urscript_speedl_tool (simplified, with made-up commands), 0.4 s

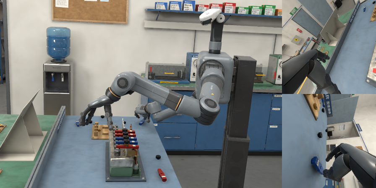R 41 673 2175, 15 69 71, -89 -22 40, 13, tips 17 25 123, 25 67 125, 6 43 75, -13 40 66. L -154 450 1316, -7 99 -15, 92 1 -38, 96, tips 17 13 122, 29 -106 123, 6 -107 125, -18 -107 121. Base. Camera 719, 1 23 97, 100 -5 0

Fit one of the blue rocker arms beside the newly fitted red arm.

right: speedl(in_tool([0.009, -0.007, 0.010, 0.00, 0.00, 0.00]), a=5)
right: rq_move(217)
right: set_thumb([0.000, 0.000, 0.000])
right: set_index([0.001, 0.003, 0.000])
right: set_middle([0.000, 0.000, 0.000])
right: set_ring([0.000, 0.000, 0.000])
left: speedl(in_tool([0.000, 0.000, 0.000, 0.00, 0.00, 0.00]), a=5)
left: rq_move(0)
left: set_thumb([0.000, 0.000, 0.000])
left: set_index([0.000, 0.000, 0.000])
left: set_middle([0.000, 0.000, 0.000])
left: set_ring([0.000, 0.000, 0.000])
set_base([0.000, 0.000, 0.000])
